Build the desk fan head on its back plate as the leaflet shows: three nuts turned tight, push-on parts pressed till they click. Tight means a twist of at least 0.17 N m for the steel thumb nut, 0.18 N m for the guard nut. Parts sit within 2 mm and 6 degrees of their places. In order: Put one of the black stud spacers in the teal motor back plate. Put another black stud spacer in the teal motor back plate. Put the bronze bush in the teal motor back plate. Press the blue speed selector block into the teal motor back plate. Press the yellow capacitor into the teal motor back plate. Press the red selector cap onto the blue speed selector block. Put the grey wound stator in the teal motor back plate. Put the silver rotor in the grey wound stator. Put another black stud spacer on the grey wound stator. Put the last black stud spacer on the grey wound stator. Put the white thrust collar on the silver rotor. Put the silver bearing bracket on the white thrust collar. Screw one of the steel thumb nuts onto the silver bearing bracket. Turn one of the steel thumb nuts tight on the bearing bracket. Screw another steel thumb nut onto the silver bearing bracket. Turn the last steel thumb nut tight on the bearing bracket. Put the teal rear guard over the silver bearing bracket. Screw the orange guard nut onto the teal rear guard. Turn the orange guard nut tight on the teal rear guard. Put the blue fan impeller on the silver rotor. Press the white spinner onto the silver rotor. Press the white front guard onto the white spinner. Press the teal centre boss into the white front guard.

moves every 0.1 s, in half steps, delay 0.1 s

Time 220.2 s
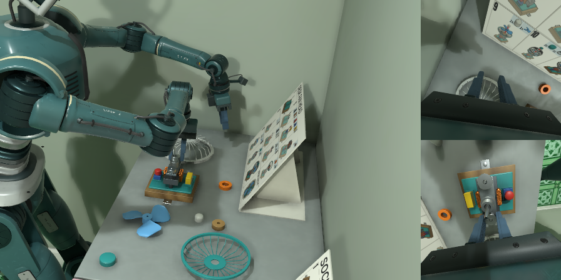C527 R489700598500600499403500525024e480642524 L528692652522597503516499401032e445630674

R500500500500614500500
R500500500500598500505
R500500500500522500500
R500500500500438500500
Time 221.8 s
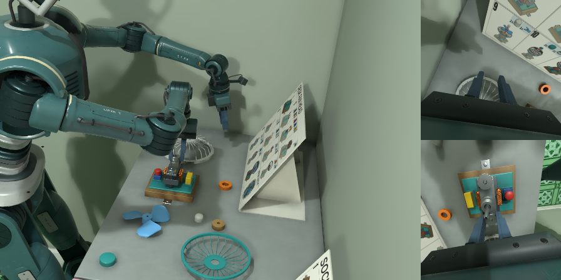C527 R489700598500600499401500515023e481640524 L528692652522597503516499401032e445630674

R500500500500614500500
R500500500500598500505
R500500500500522500500
R500500500500440500500
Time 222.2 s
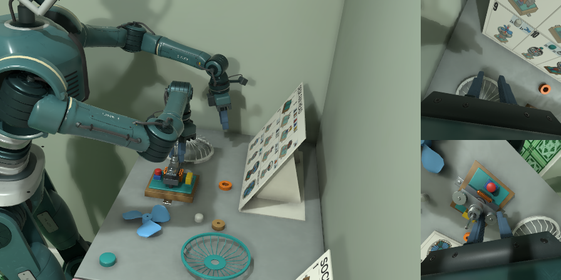C527 R489700598499600499435501576028e479644525 L528692652522597503516499401032e445630674

R500500500500398500500
R500500500500386500500
R500500500500386500500
R500500500499386502500
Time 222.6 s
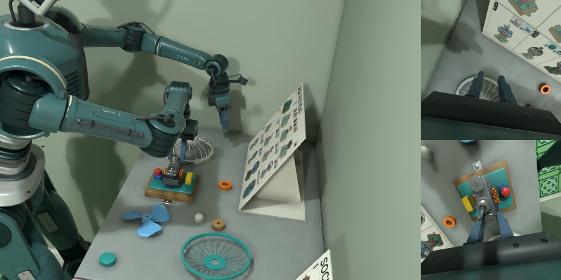C527 R489700598500600499401500514028e481641524 L528692652522597503516499401032e445630674

R500500500499386502500e503490502
R500500500499404502492
R500500500502478501500
R500500500500560500500
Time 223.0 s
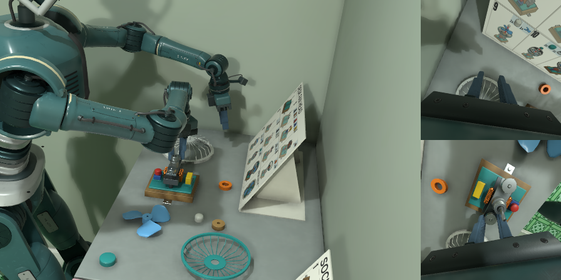C527 R489700598500600499414499450024e482638524 L528692652522597503516499401032e445630674

R500500500500604500500
R500500500500614500500
R500500500501614498500
R500500500501612498500
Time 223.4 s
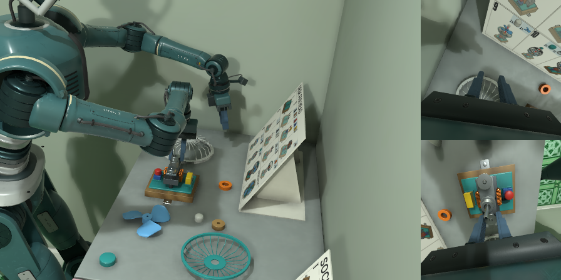C527 R489700598499600499403500526023e481641524 L528692652522597503516499401032e445630674

R498498499500612497500
R498498499500598500505e492522501
R500498500500522500500
R500500500500438500500
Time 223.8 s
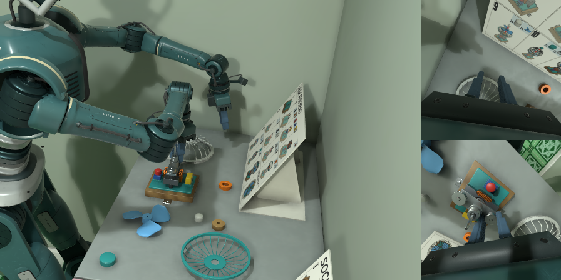C527 R489700598499600499435500576028e479644524 L528693652522597503516499401032e445630674

R500500500500394500500
R500500500499388502500
R500500500499388502500
R500500500500386500500
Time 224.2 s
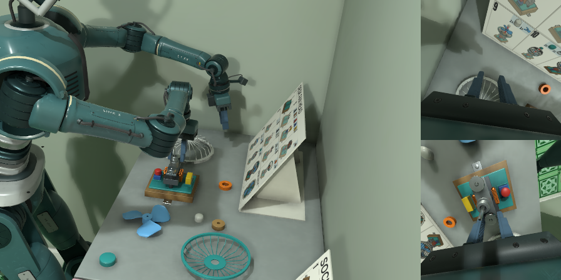C527 R489700598500600498400500503028e481640525 L528692652522597503516499401032e445630674

R500500500502388501500
R501500498499394502500
R500500500499434502500
R499500502500474500500
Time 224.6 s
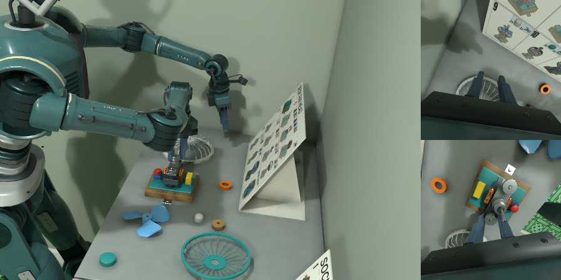C527 R489700597500600498419499441028e482637524 L528692652522597503516499401032e445630674

R500500500
R501500498500500500500
hold
R500500500500508500490
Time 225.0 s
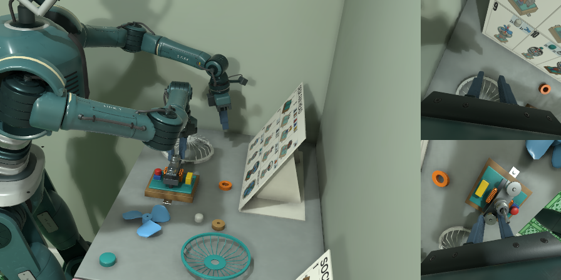C527 R489700597500600499422499437028e482637524 L528692652522597503516499401032e445630674

R500500500500546500500e496512499
R500500500500588500500
R500500500501608498500
R500500500501612498500
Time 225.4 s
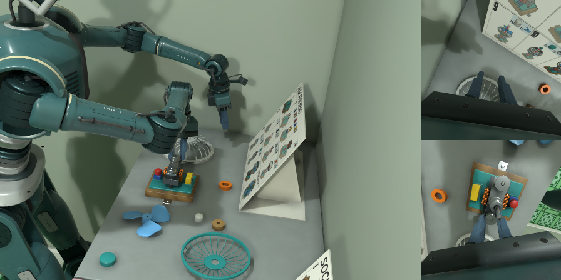C527 R489700597499600499403499475024e482639524 L528692652522597503516499401032e445630674

R500500500501612498500
R500500500500614500500
R500500500500612500500e492522501
R500500500500598500515
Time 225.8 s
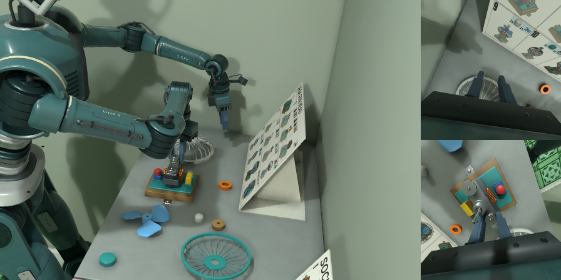C527 R489700597499600499415500553024e480642524 L528692652522597503516499401032e445630674

R500500500500522500505
R500500500500438500500
R500500500500396500500
R500500500500388500500
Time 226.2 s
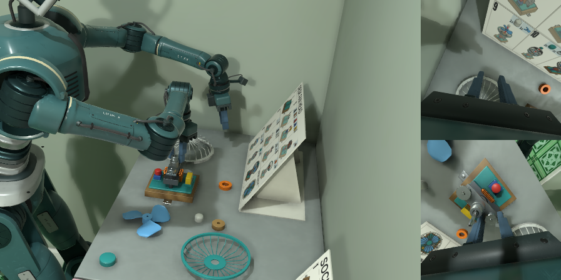C527 R489700597500600499410500543029e480642524 L528692652522597503516499401032e445630674

R500500500500386500500
R500500500499388502500
R500500500499388502500
R500498500500402500489e503492500
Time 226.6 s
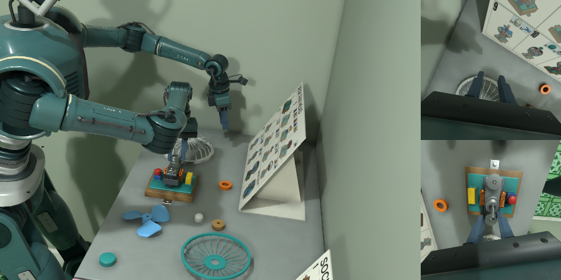C527 R489700597500600498404499473029e482639524 L528692652522597503516499401032e445630674

R500500500500478500500
R500500500500560500500
R500500500500604500500
R500500500501612498500
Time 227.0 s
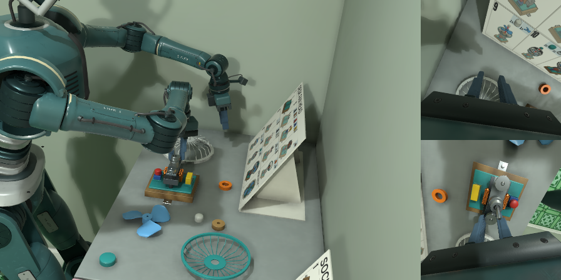C527 R489700597500600498403499474024e482639524 L528692652522597503516499401032e445630674

R500500500501612498500
R500500500501614498500
R500500500501612498500
R500500500501598498515e490524500
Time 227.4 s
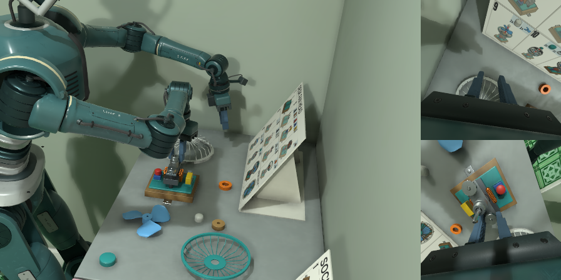C527 R489700597500600499415500553024e481642524 L528692652522597503516499401032e445630674

R500500500500522500505
R500500500499438502500
R500500500500396500500
R500500500500388500500
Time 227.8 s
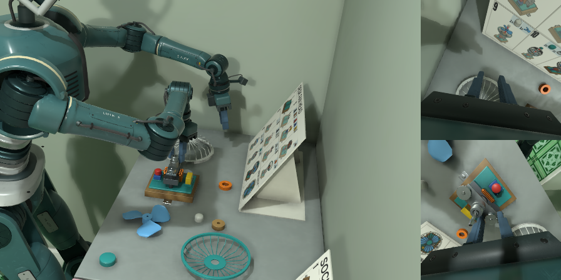C527 R489700598500600499410500543029e480642524 L528692652522597503516499401032e445630674

R500500500500386500500
R500500500499386502500
R500500500499388502500
R500500500499402502489
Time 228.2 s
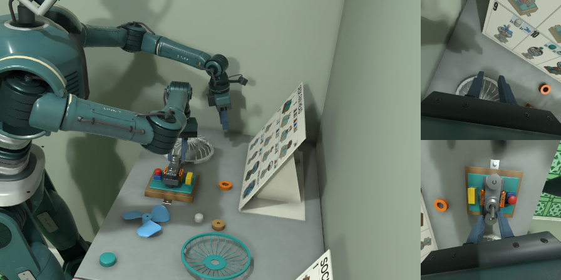C527 R489700597500600498404499472029e481639524 L528692652522597503516499401032e445630674

R500500500502478501500
R500500500501562498500
R500500500500604500500e493522500
R500500500500612500500
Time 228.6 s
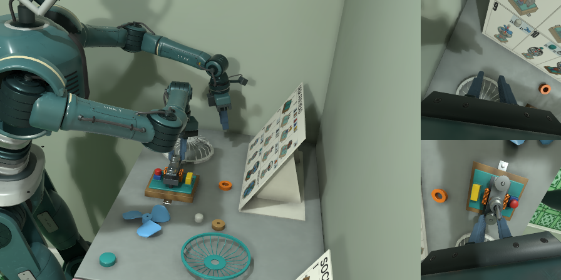C527 R489700597500600498401499484024e481639524 L528693652522597503516499401032e445630674

R500500500501614498500
R500500500501614498500
R500500500501612498500
R500500500500598500515
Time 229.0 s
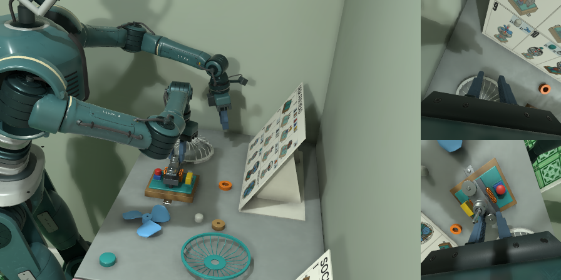C527 R489700598500600499421500562024e480643524 L528692652522597503516499401032e445630674

R500500500500522500505
R500500500500438500500
R500498500500394500500
R500500500500388500500
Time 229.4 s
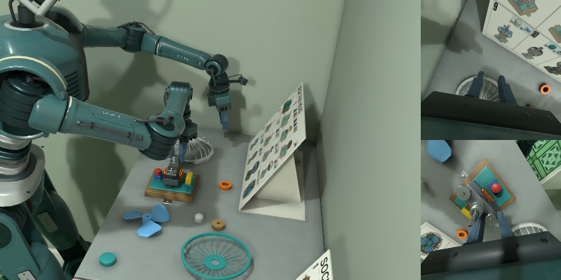C527 R489700598500600499410500543029e481642524 L528692652522597503516499401032e445630674

R500500500499386502500e503488502
R500500500499386502500
R499500502500386500500
R500500500500396500500
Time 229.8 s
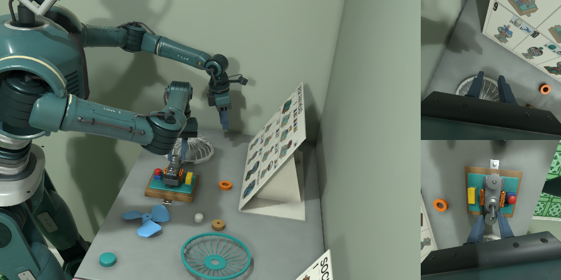C527 R489700598500600498404499472029e481639524 L528692652522597503516499401032e445630674

R501500498500434500500
R500500500500474500500
hold
hold
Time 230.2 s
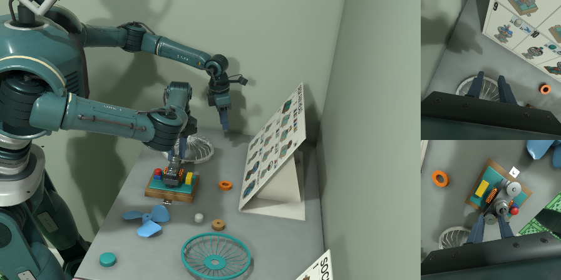C527 R489700598500600499423499437029e482637524 L528692652522597503516499401032e445630674

R500500500500546500489
R500500500500592500500
R500500500500612500500
R500500500500612500500
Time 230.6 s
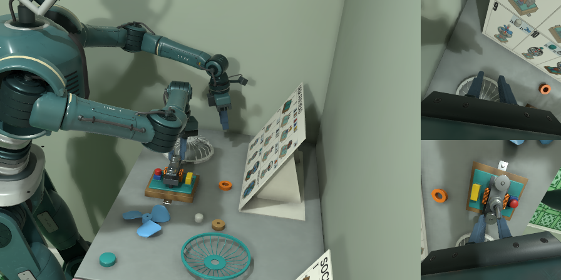C527 R489700598500600498401500484024e481639524 L528692652522597503516499401032e445630674

R500500500501614498500e492522497
R500500500501610498500
R500500500500584500500
R500500500500554500500
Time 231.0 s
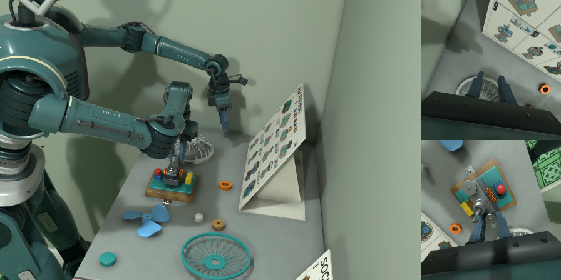C527 R489700598499600499416500555023e480643524 L528692652522597503516499401032e445630674

R500500500500540500500
R500500500500538500500
R500500500500538500500
R500500500500526500514
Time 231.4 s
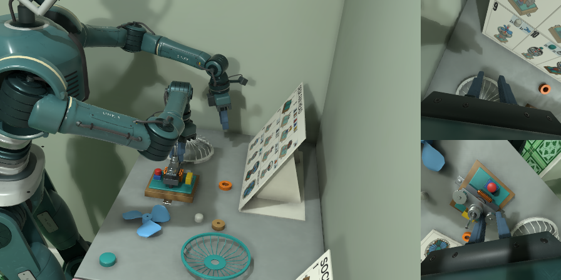C527 R489700598499600499435501576023e480644524 L528692652522597503516499401032e445630674

R500500500500476500505
R500500500500426500500
R501500498500424500500
R501500498500446500500
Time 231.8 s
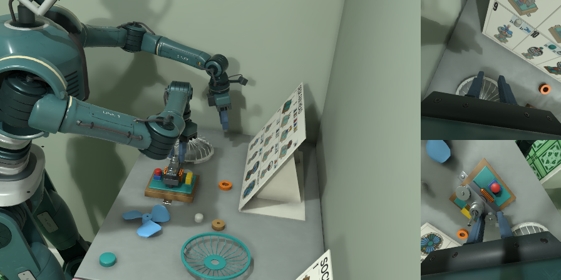C527 R489700598500600499414500551028e480642524 L528692652522597503516499401032e445630674

R500500500500460500500
R499500502500462500500
R500500500500462500500
R500500500500458500500
